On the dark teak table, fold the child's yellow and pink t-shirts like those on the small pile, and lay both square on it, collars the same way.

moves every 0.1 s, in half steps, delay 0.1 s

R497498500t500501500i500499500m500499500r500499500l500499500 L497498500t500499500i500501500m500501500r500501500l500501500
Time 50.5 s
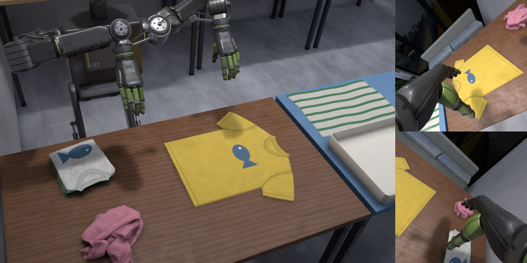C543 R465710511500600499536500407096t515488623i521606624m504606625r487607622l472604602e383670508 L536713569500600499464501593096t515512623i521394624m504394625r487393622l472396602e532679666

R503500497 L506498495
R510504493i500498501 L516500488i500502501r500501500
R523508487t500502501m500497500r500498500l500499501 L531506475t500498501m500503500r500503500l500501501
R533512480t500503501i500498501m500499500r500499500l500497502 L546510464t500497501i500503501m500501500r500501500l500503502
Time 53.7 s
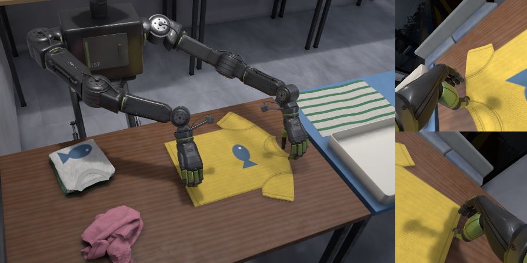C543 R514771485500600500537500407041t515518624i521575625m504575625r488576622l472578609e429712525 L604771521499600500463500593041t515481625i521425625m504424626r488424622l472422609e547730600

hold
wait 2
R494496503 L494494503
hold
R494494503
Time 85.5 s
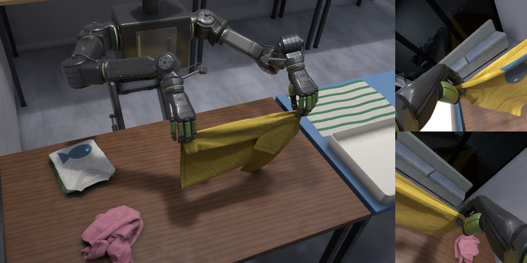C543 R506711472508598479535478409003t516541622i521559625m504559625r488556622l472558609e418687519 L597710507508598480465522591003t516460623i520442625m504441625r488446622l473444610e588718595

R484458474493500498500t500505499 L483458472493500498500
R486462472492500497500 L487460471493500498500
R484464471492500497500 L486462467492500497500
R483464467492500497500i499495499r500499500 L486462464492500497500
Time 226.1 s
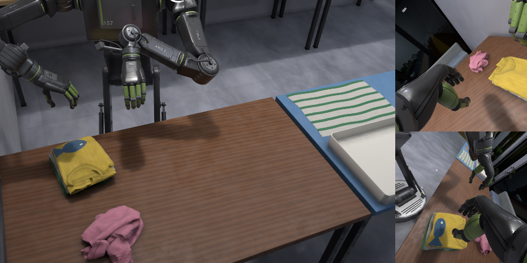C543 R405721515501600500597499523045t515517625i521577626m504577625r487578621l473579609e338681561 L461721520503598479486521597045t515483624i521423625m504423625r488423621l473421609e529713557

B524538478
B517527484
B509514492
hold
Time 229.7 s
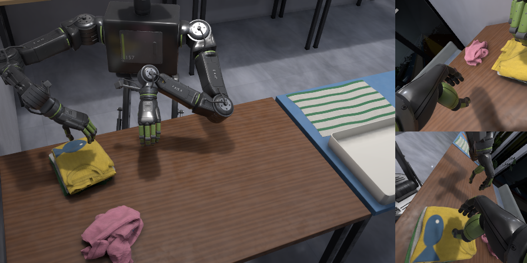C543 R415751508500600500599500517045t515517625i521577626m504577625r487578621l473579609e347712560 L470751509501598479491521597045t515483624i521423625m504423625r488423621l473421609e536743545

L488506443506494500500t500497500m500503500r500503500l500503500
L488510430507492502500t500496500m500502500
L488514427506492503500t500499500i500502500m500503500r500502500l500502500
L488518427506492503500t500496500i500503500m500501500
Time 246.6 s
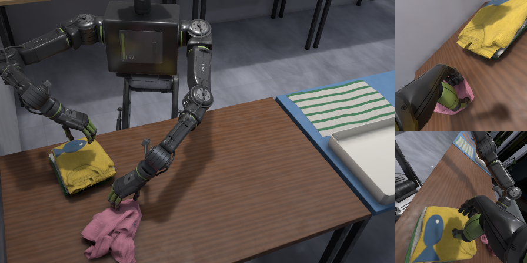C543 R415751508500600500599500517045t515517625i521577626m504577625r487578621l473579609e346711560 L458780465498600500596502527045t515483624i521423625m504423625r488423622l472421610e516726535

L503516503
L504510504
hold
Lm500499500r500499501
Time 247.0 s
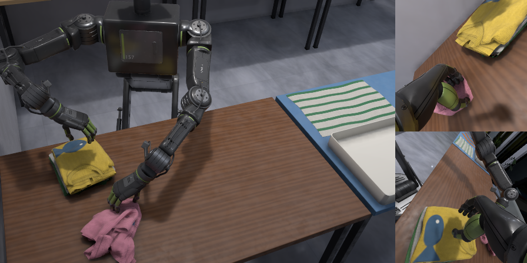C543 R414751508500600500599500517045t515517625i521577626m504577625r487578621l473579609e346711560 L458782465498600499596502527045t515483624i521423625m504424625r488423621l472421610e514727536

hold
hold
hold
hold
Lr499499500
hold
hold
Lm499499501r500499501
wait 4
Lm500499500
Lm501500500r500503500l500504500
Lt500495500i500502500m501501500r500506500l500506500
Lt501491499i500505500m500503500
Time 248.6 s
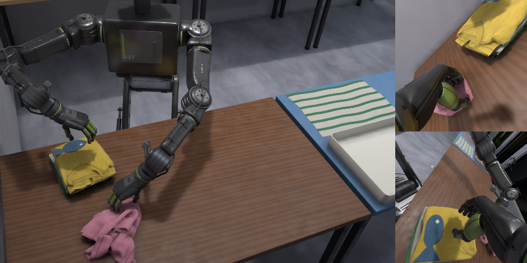C543 R415751508500600500599500517045t515517625i521577626m504577625r487578621l473579609e347711560 L458782465498600499596503527045t515483624i521423625m504423625r487423621l472423610e515727536

Lt501488498i500506499m500504499
L506504503501500499500t501490498i500506499m500504499r500505500l500503500
Lt500492499i500505500m500504500r500506500l500503500
Li500504500m500504500l500504500
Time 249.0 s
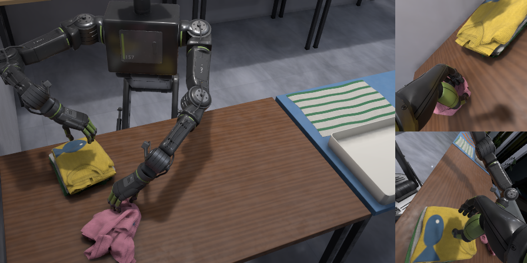C543 R414751508500600500599500517045t515517625i521577626m504577625r487578621l473579609e347711560 L457782464497600499596503527026t516471622i521431625m504428624r487429621l472428610e514727536

Lt500496500i500503500m500503500r500505500
Lt500496500i500504500m500504500r500505500l500504500
L505504506r500505500l500504500
Lt500496499i500504499m500503500r500505500
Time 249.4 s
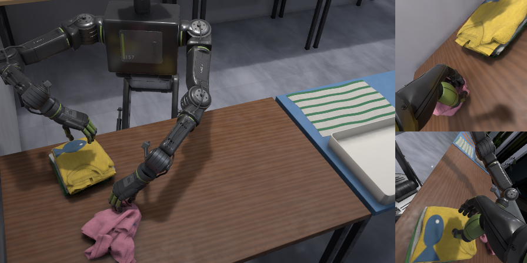C543 R415751508500600500599500517045t515517625i521577626m504577625r487578621l473579609e347711560 L457782464498600499596503527017t516466622i521435625m504433624r487433621l472433610e515727536

Lt500496499i500504499m500503500r501505500l501504500
Lm500503500r501505500
hold
Lt500498500i500502500m500502500r500504500l500502500
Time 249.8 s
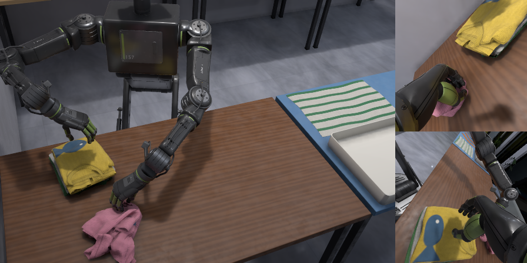C543 R415751508500600500599500517045t515517625i521577626m504577625r487578621l473579609e347711560 L457782465498600499596503527010t516463622i521439624m504437624r488437621l473436610e515727536

Lt500498500
Lt500498500i500502500m500501500r500503500l500502500
Lt500498500i500502500m500501500r500503500
Lt500498500m500501500r500503500l500502500
Lt500498500i500502500r500503500
Lm500501501r500503500l500502500
Lt499501501i500500501r500503500
Lt499503501r500503500l500502500
Lr500503500l500502500
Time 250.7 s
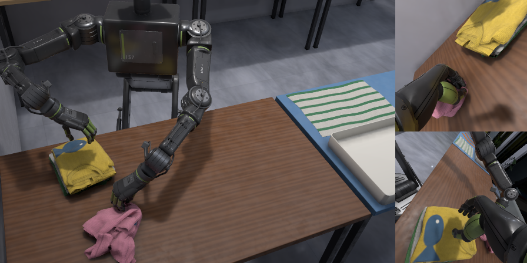C543 R414751508500600500599500517045t515517625i521577626m504577625r487578621l473579609e347711560 L457782465498600499596502527004t516461623i521442625m504441624r487442621l473441610e515727536

Lt499503501r500503500l500502500
Li500499500m500500501
Lt500499500i500501500m500501500
L506504503t501494498i500503499m500502500r500502500
Lt501491497i500505498l500501500
Lm500502500
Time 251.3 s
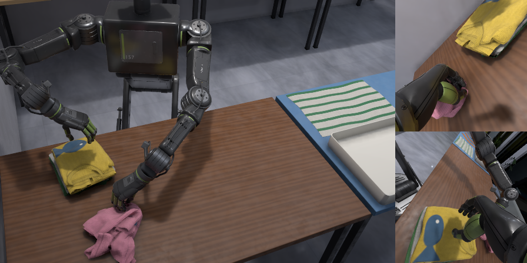C543 R415751508500600500599500517045t515517625i521577626m504577625r487578621l473579609e347711560 L457782465498600499596502527002t516460623i521443624m504443624r487444621l472443610e514727536

L506502503
hold
Lr501501500
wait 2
L504500504
hold
L506500503r500501500
hold
L504500504
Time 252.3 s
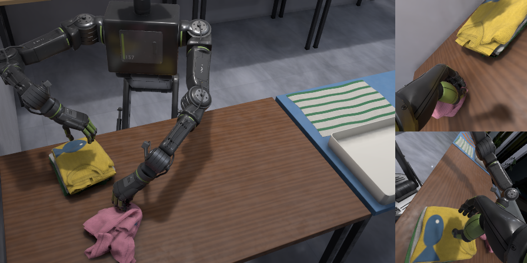C543 R415751508500600500599500517045t515517625i521577626m504577625r487578621l473579609e347711560 L458782464498600499596502527000t516459622i521444624m504444624r488445621l472444610e514727536

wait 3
L504496504
L506490503500500500500
L506480503
L506472503500500503500
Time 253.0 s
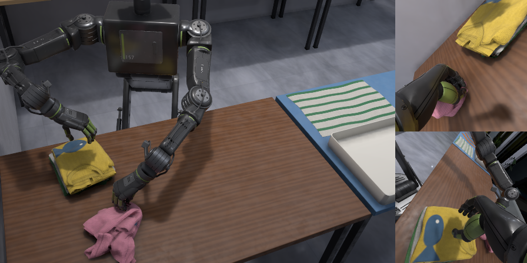C543 R415751508500600500599500517045t515517625i521577626m504577625r487578621l473579609e347711560 L458781465498600499596502527000t516459622i521444624m504444625r488446621l472444610e516727536

L506468503498498504500
L506468503498496504500
L508466503500494503500e523488498
L508466503500492503500e526486498
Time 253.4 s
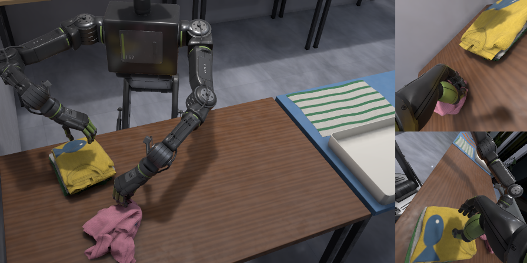C543 R415751508500600500599500517045t515517625i521577626m504577625r487578621l473579609e346711560 L459776465496600499596504528000t516459622i521444624m504444625r488446621l472444610e519726536

L508468503498490504500
L510468505498490504500
L511466503498492504500
L513466502498492504500
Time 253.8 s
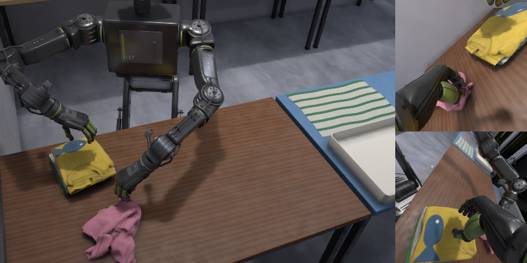C543 R415751508500600500599500517045t515517625i521577626m504577625r487578621l473579609e346711560 L460769465494600498594507535000t516458622i521444624m504444625r488446621l472444610e526724536

L514468503500492503500
L514470506500492503500
L515470505498490504500
L515468505497490503500
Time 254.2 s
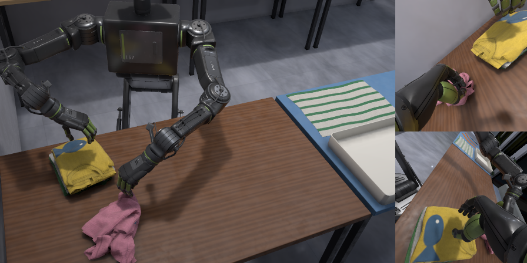C543 R414751508500600500599500517045t515517625i521577626m504577625r487578621l473579609e346711560 L463761465491600496591510541000t516458622i521444624m504444625r488446621l472444610e533723536

L517468504497492503500
L517470504500492503500
L517472504500492503500
L515474505498492504500
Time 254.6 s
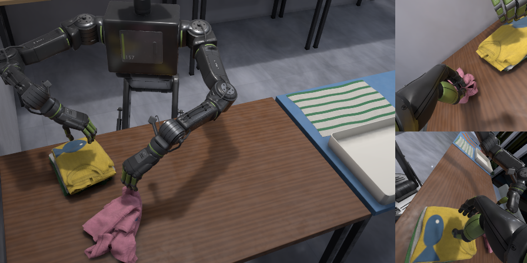C543 R415751508500600500599500517045t515517625i521577626m504577625r487578621l473579609e346711560 L466755465489599494587512547000t516458622i521444624m504444625r488446621l472444610e538721537

L513480505
L510486502499496501500
L504492502500498500500
L503496503
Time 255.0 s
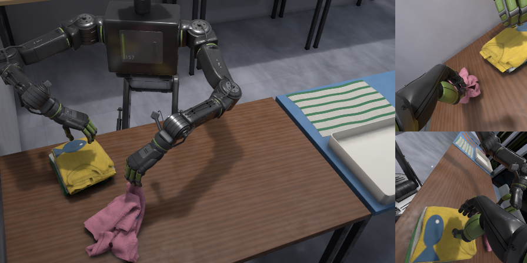C543 R415751508500600500599500517045t515517625i521577626m504577625r487578621l473579609e346711560 L468752466488599493585514550000t516458622i521444624m504444625r488446621l472444610e541720538

hold
hold
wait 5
L504490502499498501500
L508480500499494501500
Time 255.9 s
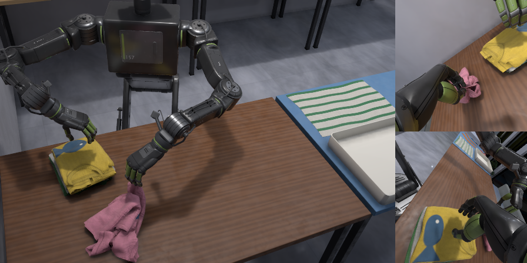C543 R415751508500600500599500517045t515517625i521577626m504577625r487578621l473579609e346711560 L469752466488599493585514550000t516458622i521444624m504444625r488446621l472444610e541720538

L516466496499492501500e511482501
L520456495497490503500e518474502
L523448495496488504500
L524444494498486504500
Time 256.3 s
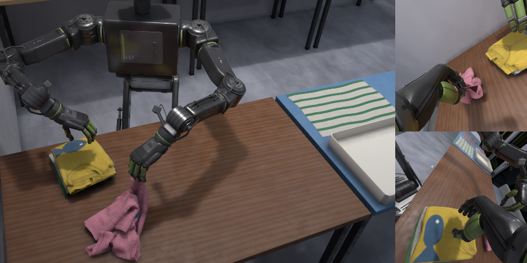C543 R415751508500600500599500517045t515517625i521577626m504577625r487578621l473579609e346712560 L472744465487599490581516556000t516458622i521444624m504444625r488446621l472444610e544717538

L526444496498486504500
L524444497497486503500
L524442497497486503500
L524444500497486503500
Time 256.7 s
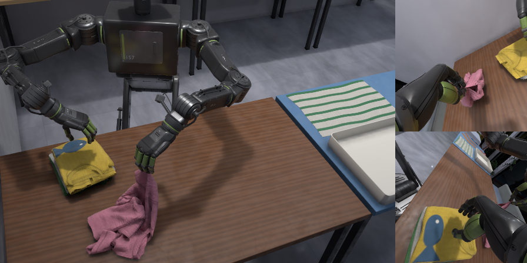C543 R415751508500600500599500517045t515517625i521577626m504577625r487578621l473579609e346712560 L477732463486598487575519564000t515458622i521444624m504444625r488446621l472444610e548712539

L524444503496486504500
L522444504496486504500
L521442505497486503500
L521444508497486503500
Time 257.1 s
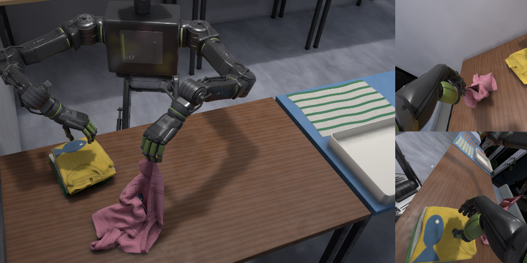C543 R415751508500600500599500517045t515517625i521577626m504577625r487578621l473579609e346712560 L482720463484597483567523571000t515458622i521444624m504444625r488446621l472444610e551707541

L519442509496488504500
L521444511496488504500
L522444512496488504500e512474508
L521442511494488503500e515468511
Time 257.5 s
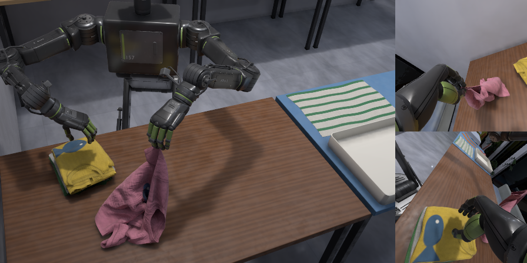C543 R415751508500600500599500517045t515517625i521577626m504577625r487578621l473579609e346712560 L486707465483596478558528577000t515458622i521444624m504444625r488446621l472444610e555701543

L524442511496488501500
L522440510494490503500
L521448511496490504500
L521442511496488504500
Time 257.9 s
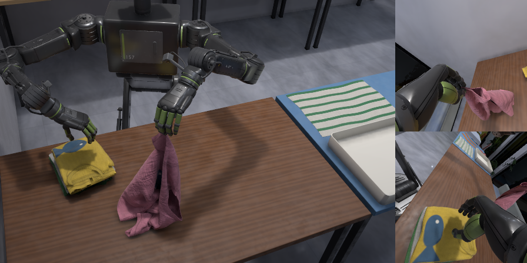C543 R415751508500600500599500517045t515517625i521577626m504577625r487578621l473579609e346711560 L491695466483595473551532580000t515458622i521444624m504444625r488446621l472444610e558695545

L521440511494488503500
L519442512496488501500
L518442511497488503500t501496499
L517442509496488504500
